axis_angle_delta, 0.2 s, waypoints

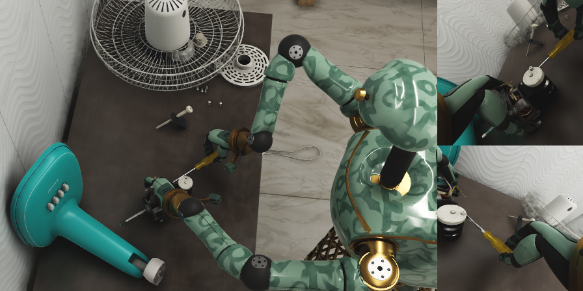R 424 -167 48, 17 10 -98, 71 -70 5, 11, tips 12 26 104, 16 49 106, 4 50 105. L 532 -37 49, 14 -10 -99, -68 72 -17, 71, tips 4 0 104, 19 -85 106, 4 -81 105. Camera 373 715 1615, 2 -50 -86, -100 -9 3

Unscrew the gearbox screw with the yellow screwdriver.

right position: -0.1 -0.2 -0.2; rotation: 0.72 0.70 0.04 11.9; gripper: 0.1; thumb: 0.3 1.7 -0.6; index: 0.1 -1.5 -0.6; middle: 0.0 -0.4 -0.1
left position: -0.1 0.0 -0.4; rotation: -0.68 -0.11 -0.73 0.4; gripper: 5.6; thumb: 1.1 -4.8 -1.0; index: -0.2 3.1 0.2; middle: 0.0 1.7 -0.1
